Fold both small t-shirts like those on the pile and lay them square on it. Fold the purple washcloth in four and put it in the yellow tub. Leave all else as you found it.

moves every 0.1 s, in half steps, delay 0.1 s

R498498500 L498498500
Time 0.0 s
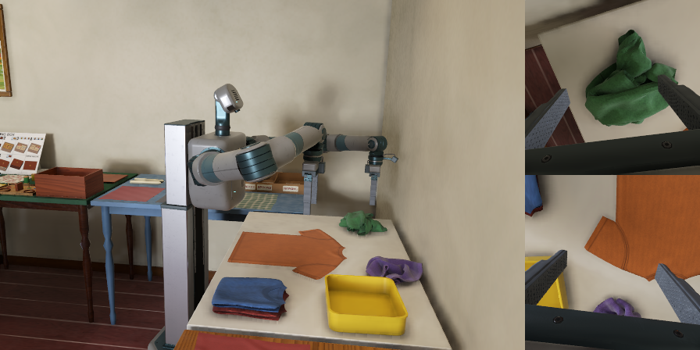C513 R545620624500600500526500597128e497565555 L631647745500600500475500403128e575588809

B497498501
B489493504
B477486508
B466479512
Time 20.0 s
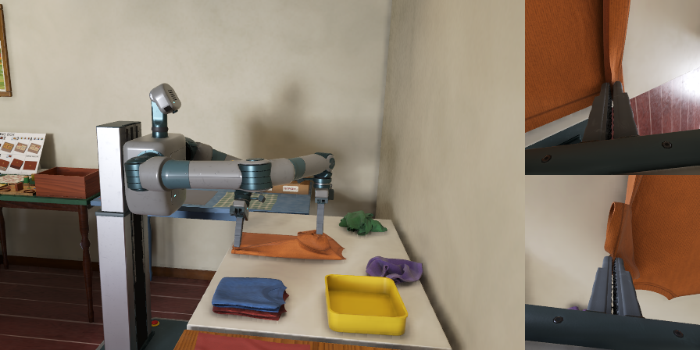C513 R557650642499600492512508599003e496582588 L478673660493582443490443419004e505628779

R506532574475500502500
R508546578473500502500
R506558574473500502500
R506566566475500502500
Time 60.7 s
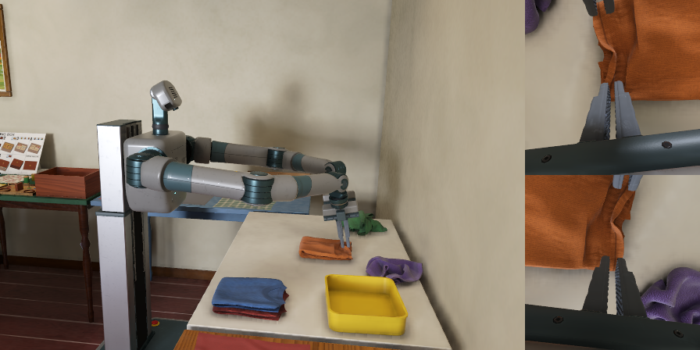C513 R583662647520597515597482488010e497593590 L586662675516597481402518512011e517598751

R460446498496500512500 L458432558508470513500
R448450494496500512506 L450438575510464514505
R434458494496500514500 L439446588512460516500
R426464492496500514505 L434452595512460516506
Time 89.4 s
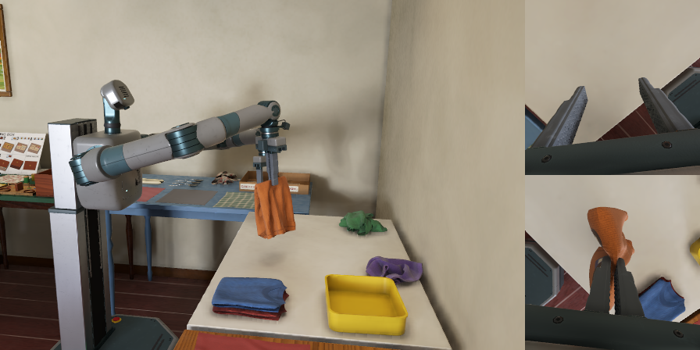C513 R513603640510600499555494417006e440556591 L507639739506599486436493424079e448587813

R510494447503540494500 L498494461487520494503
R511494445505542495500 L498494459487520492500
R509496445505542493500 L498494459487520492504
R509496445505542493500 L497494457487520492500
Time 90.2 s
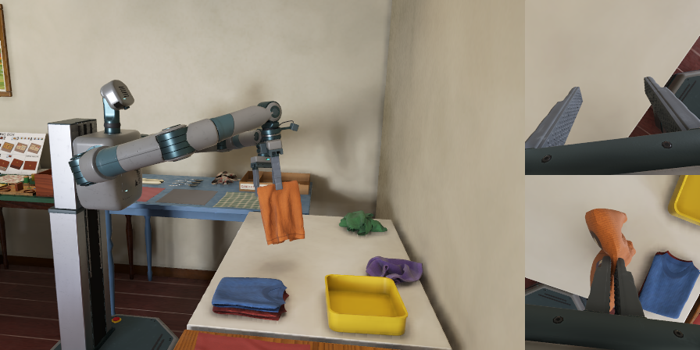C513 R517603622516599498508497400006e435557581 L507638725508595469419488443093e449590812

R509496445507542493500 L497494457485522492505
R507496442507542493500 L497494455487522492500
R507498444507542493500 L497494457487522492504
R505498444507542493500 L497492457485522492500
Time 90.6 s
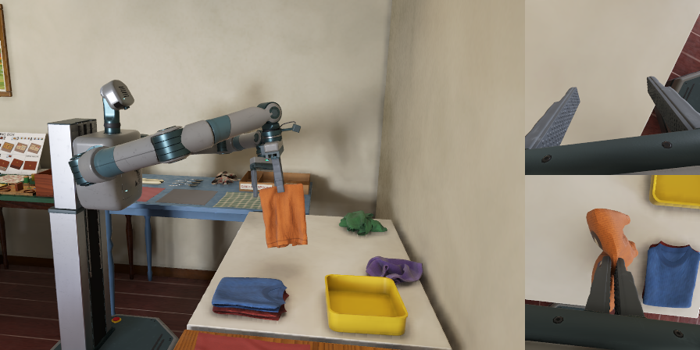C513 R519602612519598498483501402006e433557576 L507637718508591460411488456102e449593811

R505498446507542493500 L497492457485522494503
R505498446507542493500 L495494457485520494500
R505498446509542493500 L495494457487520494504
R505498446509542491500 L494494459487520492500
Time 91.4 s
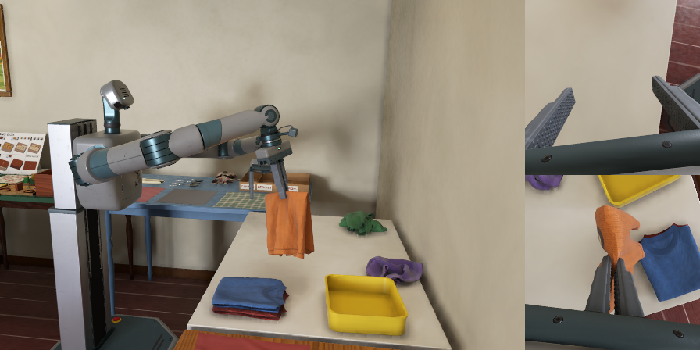C513 R521602593526597497438514423006e427559567 L506636703503583444402491481116e452599806

R502500450511538494500e486502484 L495494465487518494500
R502500450511538494500 L495492465487518492500
R502498452509538493500 L495492467489516494505e509510481
R500498451509538493490 L495494469489516494500
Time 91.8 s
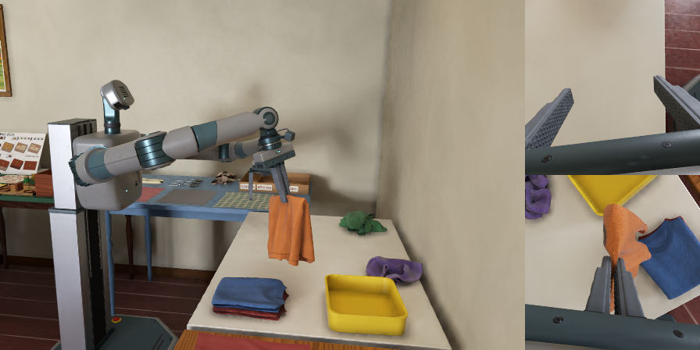C513 R522603585528596497423521440006e424559563 L506635697499579438400493493121e453602803

R500500451509536493500 L496494473491514494500
R499500453511536494500 L496496473491514494500
R499500453511536494500 L496494475491514494504
R499500455511536494500 L498496477492512497500
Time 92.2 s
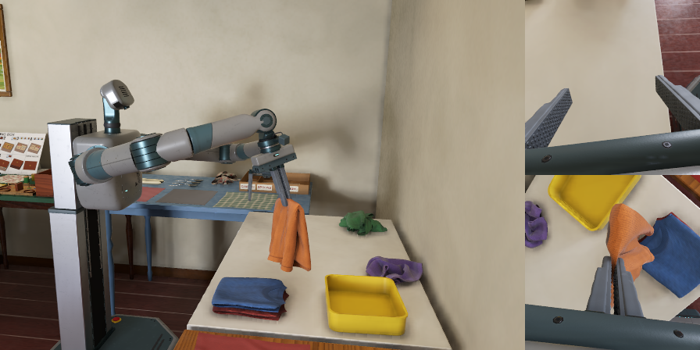C513 R522603576531595496412527460005e421560560 L505634692496575434400496502125e454603801

R499500457511534494500 L495496481492510497500
R501500458511532494500 L497496483494510497500
R499500457511532494500 L496496485494508497500
R498500459511532494500 L498496488494508497500
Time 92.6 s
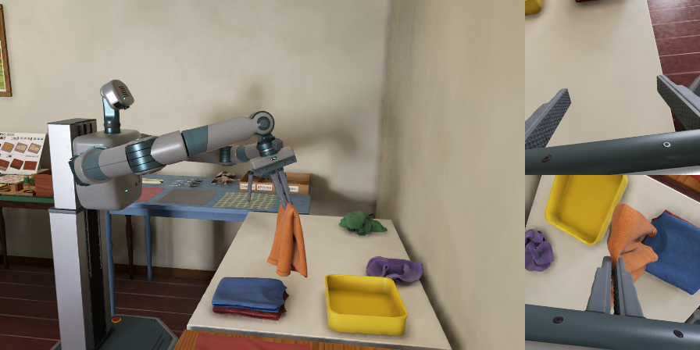C513 R523604568534594496407532480005e419562557 L505634689493572431400498509126e456605798

R498500461509532493500 L496496489496506497503
R500500462509530493500 L497496493
R499500465509526493500
R498498477507518497500 L498498500498500500500
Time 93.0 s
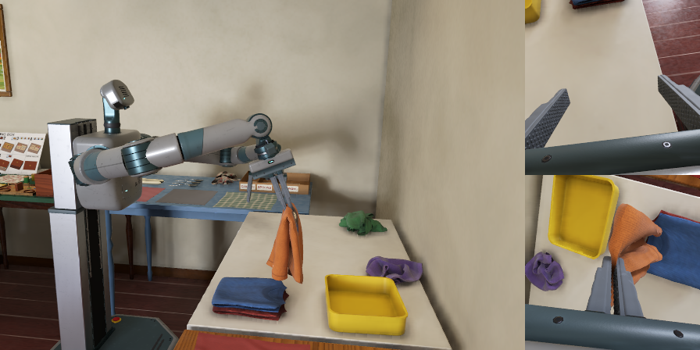C513 R523604561536593495407536500005e416563554 L505634687491571430401500512128e456606796

hold
hold
R498496502
hold
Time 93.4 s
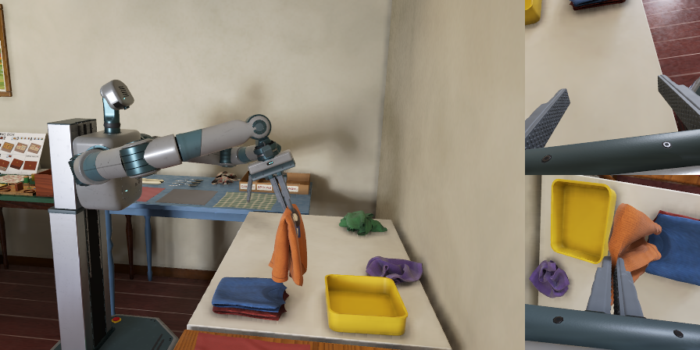C513 R523604559537593495407537506005e416563554 L505634687491571430401500512128e456606796

hold
R498498502
hold
hold
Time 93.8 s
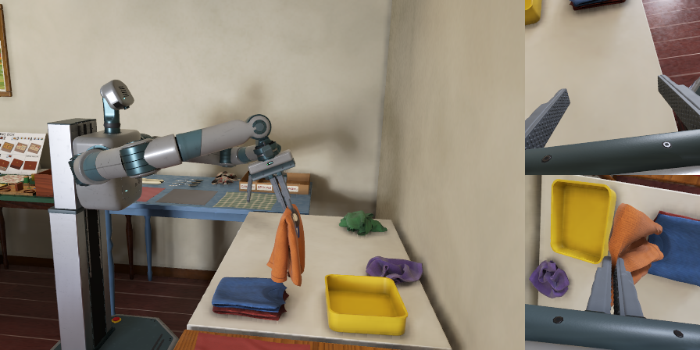C513 R523604559537593495407537506005e416563554 L505634687491571430401500512128e456607796

hold
hold
R497496506 L497498504
hold
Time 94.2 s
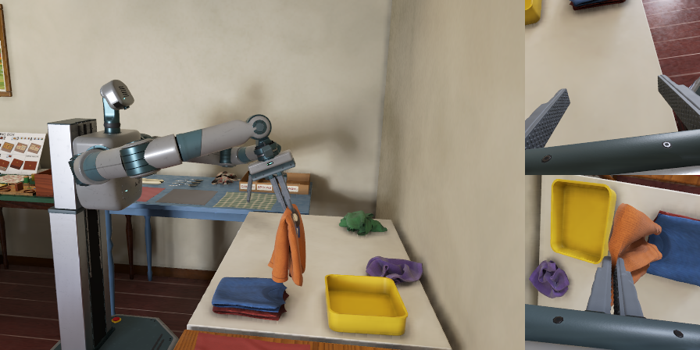C513 R523604559537593495407537506005e416563554 L505634687491571430401500512128e456607796

R497496506
hold
hold
hold
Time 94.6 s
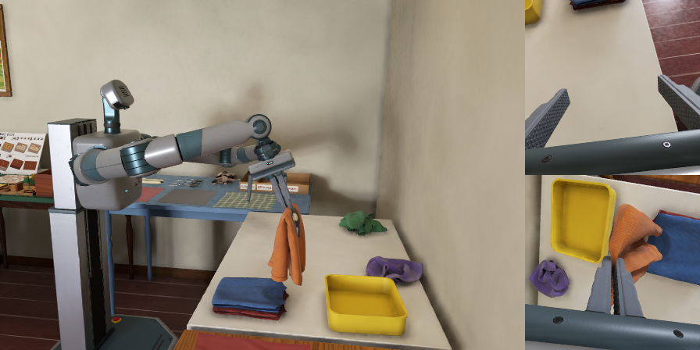C513 R523604559537593495407537506005e416563554 L505634687491571430401500512128e456607797

hold
hold
hold
hold
hold
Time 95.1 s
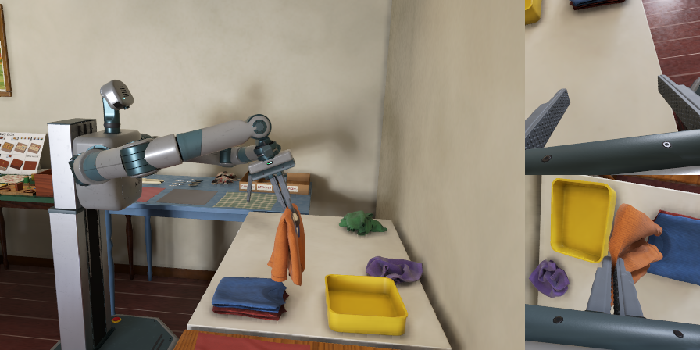C513 R523604559537593495407537506005e416563554 L505634687491571430401500512128e456607797

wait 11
R512516502501500496500
R528536500
R538558500501500494500
R536566500499500494500
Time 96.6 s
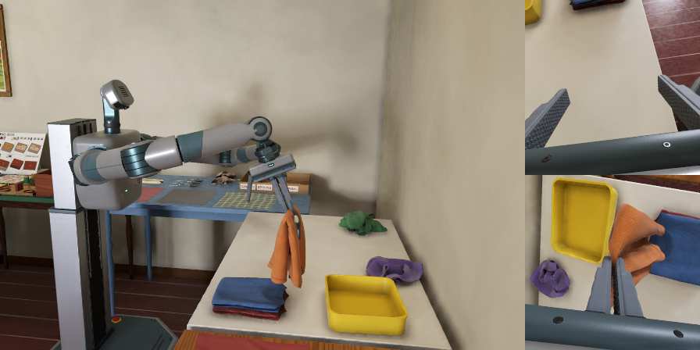C513 R525607559538592496408538506005e417565554 L505634687491571430401500512128e456607797

R520566501498500489500 L500498502
R502558500498500488500
R479546503498502488500
R463536504500500488500
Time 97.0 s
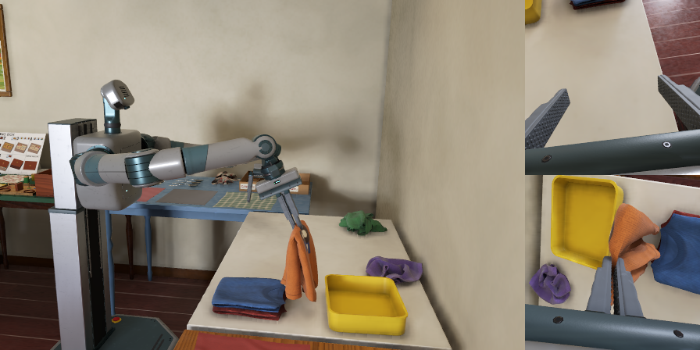C513 R530618559542591495410542506005e417571553 L505634687491571430401500512128e456607797

R448526508500500488500
R438522508500500488500
R430522507500500490500
R428524507500500490500
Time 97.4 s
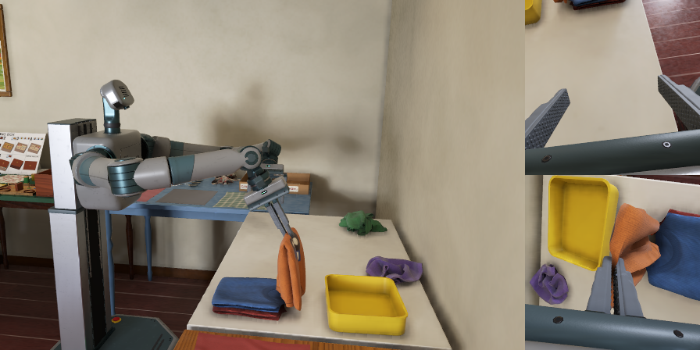C513 R523624560549587494413549506005e407576544 L505634687491571430401500512128e456607797

R428528507500500490500e434516459
R430532507500500490500
R434536508500500490500
R442534507500498490500
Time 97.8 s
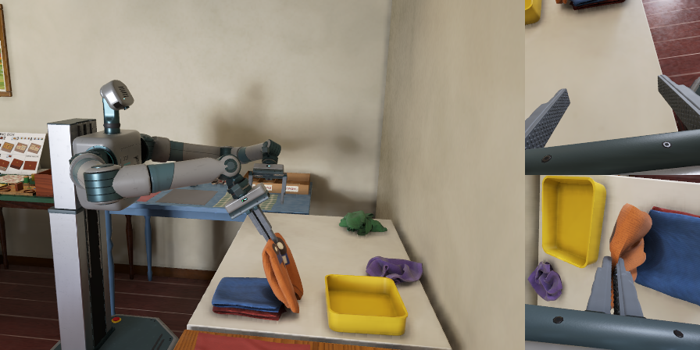C513 R511630561554584493416555506005e394579536 L505634687491571430401500512128e456607796

R461524506499498492500 L498498502
hold
hold
hold
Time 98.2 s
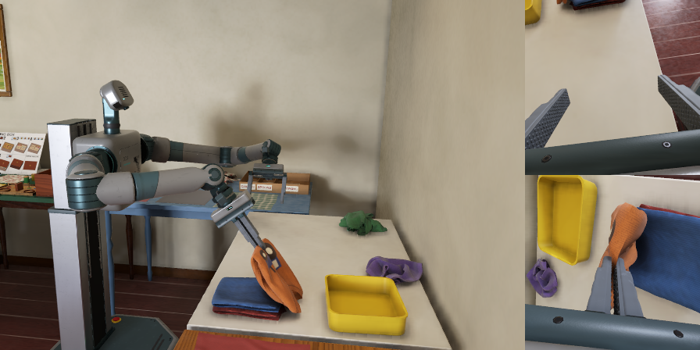C513 R503634561559581493419559505005e385582532 L505633687491571430401500512128e456607796

hold
hold
hold
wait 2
R481508503501500496500
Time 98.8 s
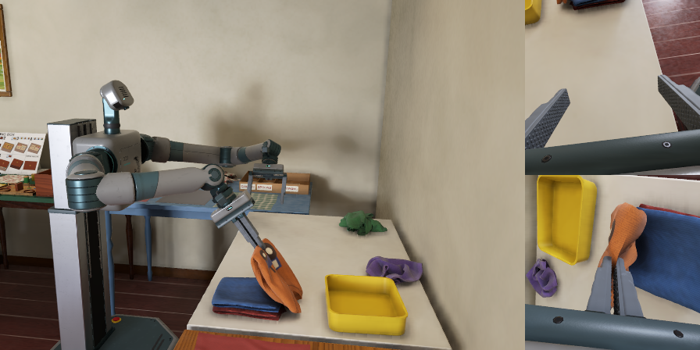C513 R503635561558581493419559505005e385582532 L505634687491571430401500512128e456607796

R463520504499500492500
R445534503500500490500
R439538504498500488500
R438544506500500488500
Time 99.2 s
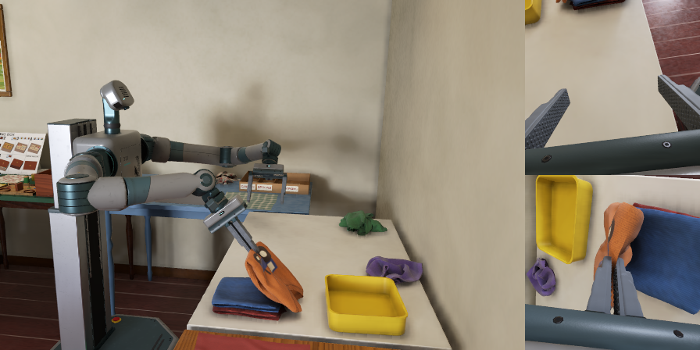C513 R497638562562578493422562505005e380584529 L505634687491571430401500512128e456607797

R440548507500500488500
R442550507500500490500
R444552505500500490500
R448550506498500489500
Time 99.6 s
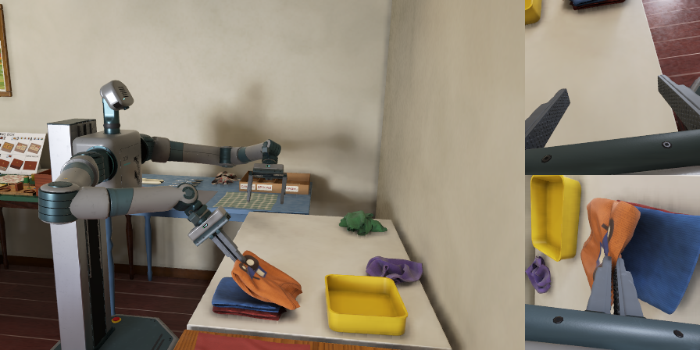C513 R487647563567574492426567504005e369589526 L505634687491571430401500512128e456607796

R451550504498500488500
R455546505498500488500
R459544506500500488500
R463538506500500490500
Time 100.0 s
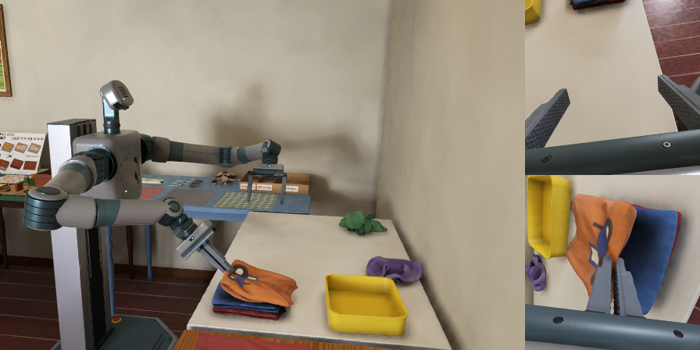C513 R479656563572569491431573504005e360593525 L505634687491571430401500512128e456607796

R467532505500500490500
R471524503499500492500
R477518504
R486510502
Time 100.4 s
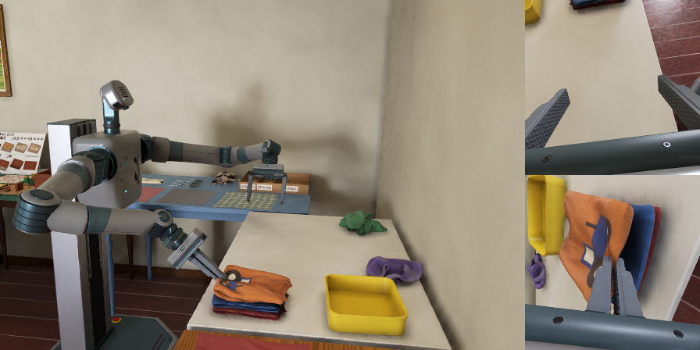C513 R474662564576565491435576503005e355595524 L505634687491571430401500512128e456607796

hold
hold
hold
R498496502498500500500
hold
